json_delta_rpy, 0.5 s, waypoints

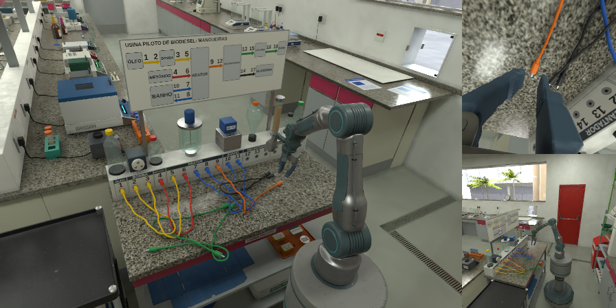R 534 -27 96, 18 3 -98, 86 47 18, 27. Base. Camera -477 642 962, 78 -30 -55, -34 -94 4

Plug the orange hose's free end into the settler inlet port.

{"arm": {"position": {"x": 11.4, "y": 16.8, "z": -83.8}, "rotation": {"roll": 0.2, "pitch": -0.2, "yaw": -5.4}}}
